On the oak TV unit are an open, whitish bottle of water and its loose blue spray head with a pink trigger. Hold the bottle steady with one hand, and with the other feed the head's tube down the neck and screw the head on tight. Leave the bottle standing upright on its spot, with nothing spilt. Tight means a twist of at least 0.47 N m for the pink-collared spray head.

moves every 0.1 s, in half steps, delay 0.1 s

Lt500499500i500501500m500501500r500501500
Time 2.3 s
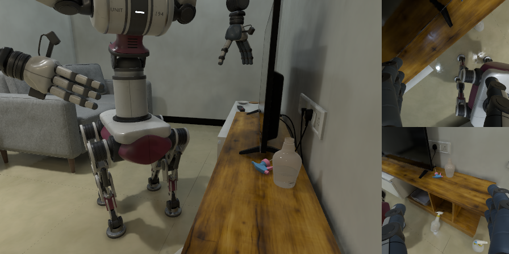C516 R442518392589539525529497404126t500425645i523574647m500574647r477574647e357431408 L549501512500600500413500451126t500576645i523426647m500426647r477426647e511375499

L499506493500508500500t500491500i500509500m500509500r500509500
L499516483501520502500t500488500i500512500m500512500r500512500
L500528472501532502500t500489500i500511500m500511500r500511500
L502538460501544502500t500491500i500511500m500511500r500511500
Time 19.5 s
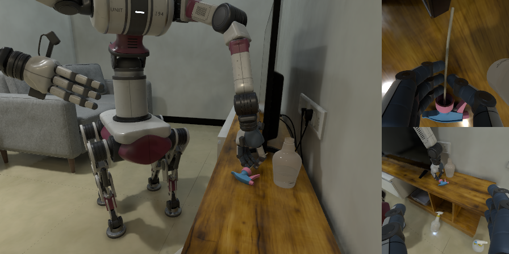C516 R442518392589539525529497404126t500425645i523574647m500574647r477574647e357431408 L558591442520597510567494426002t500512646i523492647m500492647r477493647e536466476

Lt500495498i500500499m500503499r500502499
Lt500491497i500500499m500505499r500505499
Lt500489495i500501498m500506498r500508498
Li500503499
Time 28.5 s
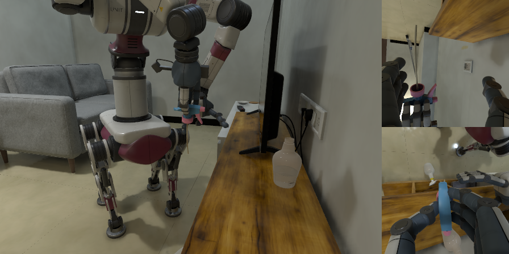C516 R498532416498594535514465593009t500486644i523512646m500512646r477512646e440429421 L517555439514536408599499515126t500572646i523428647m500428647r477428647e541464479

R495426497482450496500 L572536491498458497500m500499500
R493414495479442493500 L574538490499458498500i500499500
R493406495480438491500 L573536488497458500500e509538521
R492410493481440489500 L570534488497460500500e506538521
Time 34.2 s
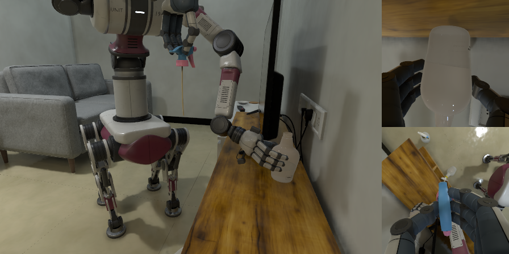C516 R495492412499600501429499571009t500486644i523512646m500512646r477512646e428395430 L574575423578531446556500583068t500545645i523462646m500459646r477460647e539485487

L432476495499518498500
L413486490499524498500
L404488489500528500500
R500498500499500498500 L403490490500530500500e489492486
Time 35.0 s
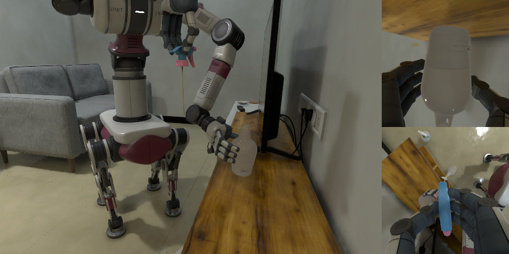C516 R494492413500600501429499571009t500485644i523512646m500512646r477512646e427395429 L535569419553531421583500555068t500544645i523463646m500459646r477461647e535479481

L406490488500530500500e474496480
L412490488500528500500
L417492489500526500500
L424492491500522500500
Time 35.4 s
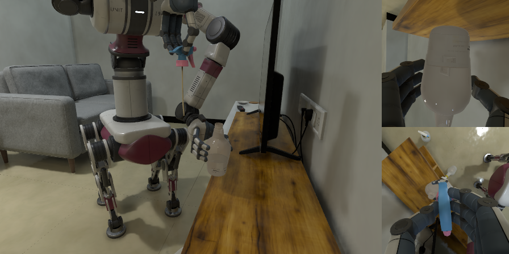C516 R495492413500600501429499571009t500485644i523512646m500512646r477512646e427395429 L516567417535531412593500537068t500544645i523463646m500459646r477461647e529477476

L431492491500520500500
L438492493500520500500
L447494494500518500500e484500492
L454496493500514500500e488502494
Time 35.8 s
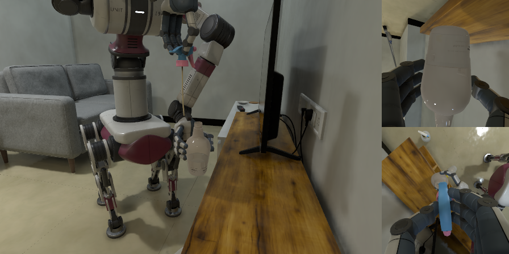C516 R495492413500600501429499571009t500485644i523512646m500512646r477512646e427395429 L502565415523531408597500524068t500544645i523463646m500459646r477461647e525476474

L459496494500512500500
L466496496500510500500
L475496497500508500500
L484498500500506500500
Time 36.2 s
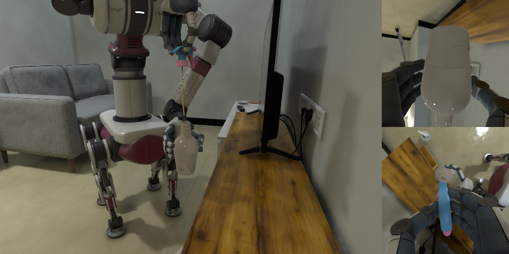C516 R495492413500600501429499571009t500485644i523512646m500512646r477512646e427395429 L495565414516531406599500517068t500544645i523463646m500459646r477461647e522476472

hold
hold
L500498500
hold
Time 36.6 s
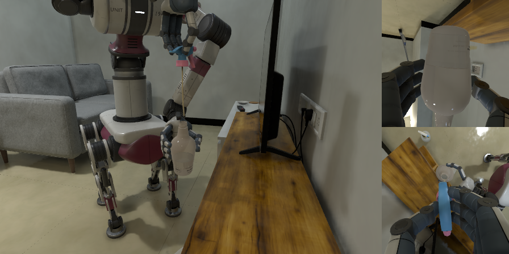C516 R495492413500600501429499571009t500485644i523512646m500512646r477512646e427395429 L494565414515531406599500515068t500544645i523463646m500459646r477461647e522476472

R499504498
R496520495
R495536491
R498550494503500500500
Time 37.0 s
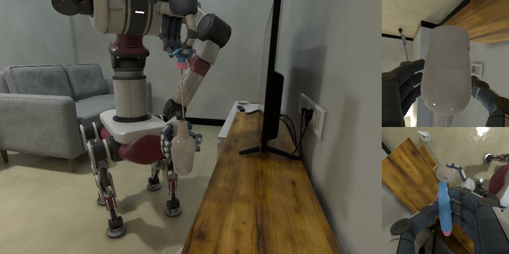C516 R494496411500600501429499571009t500485644i523512646m500512646r477512646e428397428 L494565414515531406599500515068t500544645i523463646m500459646r477461647e522476472

R500556497
R501558502500500500500
R501558502
R502560503
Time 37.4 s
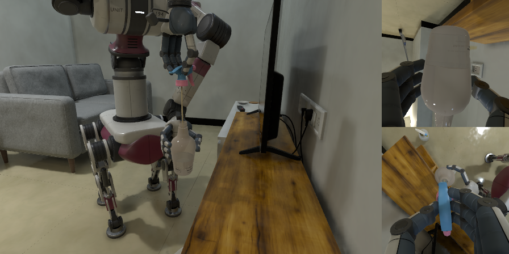C516 R494508411500600502429498571009t500485644i523512646m500512646r477512646e431404426 L494565414515531406599500515068t500544645i523463646m500459646r477461647e522476472

R502560503
R501558502
R501556502
R501556502
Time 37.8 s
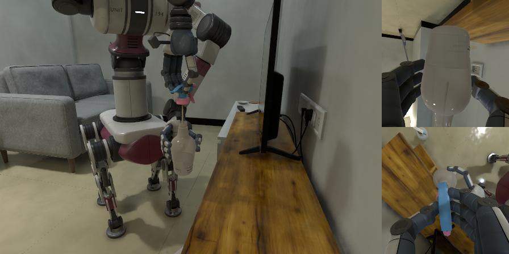C516 R494519412500600502429498571009t500485644i523512646m500512646r477512646e434409425 L494565414515531406599500515068t500544645i523463646m500459646r477461647e522476472

R500552500
R500542500
R501530502 Lt500478497i500512499m500512499r500512499
R501518502
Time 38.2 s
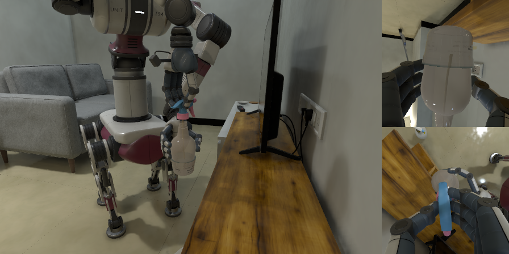C516 R495530412500600502429498571009t500485644i523512646m500512646r477512646e438417424 L494565414515531406599500515067t500544645i523463646m500459646r477461647e522476472

hold
hold
R497498500
hold
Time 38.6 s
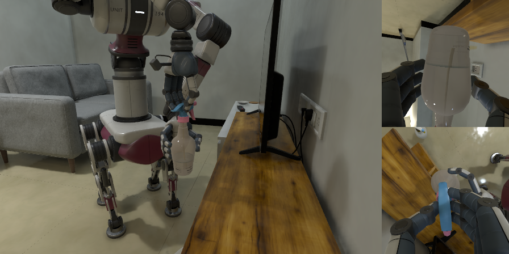C516 R495531412500600502429499571009t500485644i523512646m500512646r477512646e438418424 L494565414515531406599500515066t500544645i523463647m500459647r477461647e522476472

hold
hold
Re486510486
Re476522473
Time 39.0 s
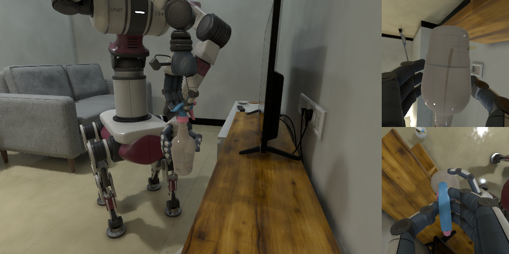C516 R495531412500600502429499571009t500485644i523512646m500512646r477512646e437418423 L494565414515531406599500515066t500544645i523463647m500459647r477461647e522476472

Re474528470
R500500503496500498500e484514482
R499500508490500497500e498492501
R497500512486500496500
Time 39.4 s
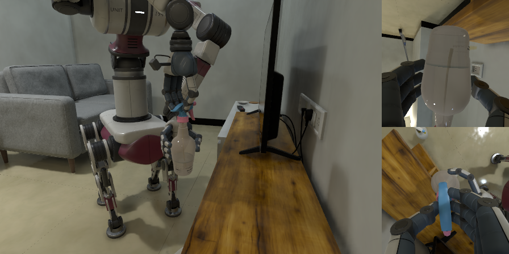C516 R494531412501600499429502571009t500485644i523512646m500512646r477512646e434421419 L494565414515531406599500515066t500544645i523463647m500459647r477461647e522476472

R496502514485500497500
R496502514482500496500e524470530
R498502514478500495500e530468538
R499502511483500495500e526476533
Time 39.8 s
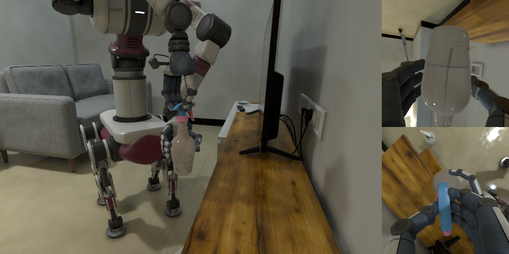C516 R494531415504599488430511570009t500485644i523512646m500512646r477512646e437416423 L494565414515531406599500515066t500544645i523463647m500459647r477461647e522476472

R498502504
R499502498
R502502496
R503500495
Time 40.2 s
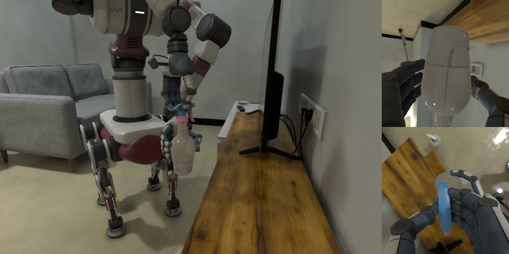C516 R494532415505598483430516569009t500485644i523512646m500512646r477512646e440413427 L494565414515531406599500515066t500544645i523463647m500459647r477461647e522476472

R501500494
R499502493506500501500
R501502492514500504500
R503502490519500505500
